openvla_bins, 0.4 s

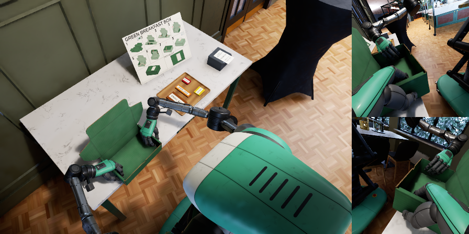R -110 137 1161, 22 74 63, -56 63 -54, 5, tips 20 37 124, 20 57 124, 4 57 124, -12 55 121, -28 57 109. L -272 286 1049, 34 62 70, -68 68 -28, 3, tips 19 -40 123, 23 -58 125, 4 -58 124, -12 -57 120, -28 -59 109. Base. Camera 1864, 3 -53 -85

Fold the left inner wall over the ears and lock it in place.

122 125 129 127 127 129 0 129 129 128 128 129 129 128 128 128 128 128 128 128 128 128 124 128 130 127 125 126 0 126 129 128 128 128 128 128 128 128 128 129 128 128 130 128 128 128 128
